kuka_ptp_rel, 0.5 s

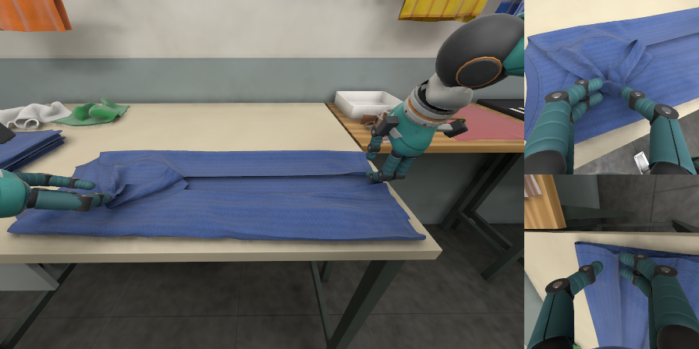R joints 68 57 -77 95 53 -58 -116, 566 -233 822, 46 1 -89, -89 0 -46, 24, tips 0 -21 146, 12 20 147, -12 20 147. L joints 10 64 -27 120 -147 38 -58, 457 277 832, 70 -31 -64, -38 -92 2, 25, tips 0 22 146, 12 -21 147, -12 -21 147. Torso joints 485. Base. Head 0 35. Camera 196 0 1058, 81 0 -58, 0 -100 0

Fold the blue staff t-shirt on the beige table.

R: PTP_REL {A1 7.27, A2 -1.06, A3 2.06, A4 -7.43, A5 21.58, A6 -11.56, A7 -13.73}
R: GRIP(32.7)
R: SET_thumb({thumb_x 0.0, thumb_y -3.9, thumb_z -0.2})
R: SET_index({index_x 0.0, index_y 3.3, index_z 0.1})
R: SET_middle({middle_x 0.0, middle_y 3.2, middle_z 0.1})
L: PTP_REL {A1 11.58, A2 4.93, A3 -0.38, A4 5.09, A5 13.60, A6 20.00, A7 3.89}
L: GRIP(31.8)
L: SET_thumb({thumb_x 0.0, thumb_y 1.3, thumb_z 0.1})
L: SET_index({index_x 0.0, index_y -1.4, index_z 0.0})
L: SET_middle({middle_x 0.0, middle_y -2.3, middle_z 0.0})
